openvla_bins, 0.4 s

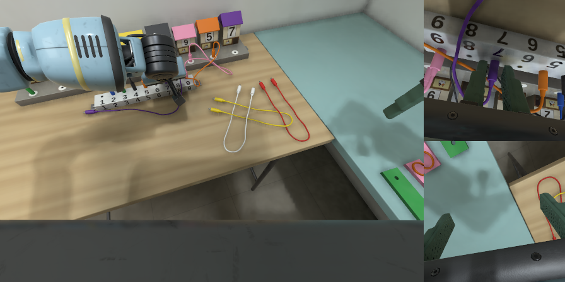R 391 -59 329, -1 43 90, -100 6 -4, 110. L -148 -196 567, -20 -13 97, -95 27 -15, 20. Base. Head 0 60. Camera 441, 0 -50 -87

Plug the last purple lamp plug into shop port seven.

128 128 128 128 128 128 255 137 133 68 126 130 131 46 128 128 128 128 128
